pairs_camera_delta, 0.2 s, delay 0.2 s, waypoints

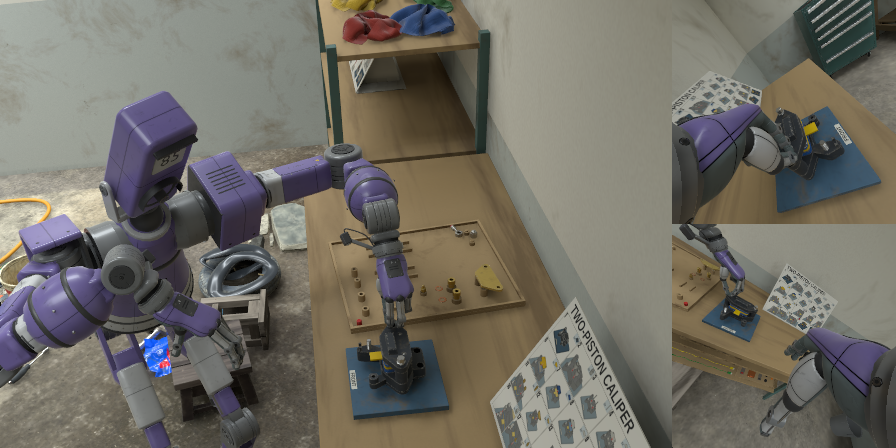R -229 229 1359, 8 83 56, 99 1 -16, 96, tips 15 -12 123, 21 106 124, 4 106 125, -13 107 122. L 121 204 1619, 9 86 50, -21 -47 86, 0, tips 24 -41 123, 23 -53 125, 5 -56 124, -10 -43 56. Base. Camera 2014, -7 -83 -55

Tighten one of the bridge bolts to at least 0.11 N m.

R: position x=+0 y=+1 z=-1 | L: position x=+0 y=-4 z=-3 rotation rx=-0.9 ry=-12.0 rz=-7.4 grip=+17 thumb thumb_x=-9 thumb_y=+12 thumb_z=+1 index index_x=+1 index_y=-11 index_z=+0 middle middle_x=+1 middle_y=-9 middle_z=+1 ring ring_x=+0 ring_y=+2 ring_z=+7 | base forward=+0 left=+0 turn_left=+0.0
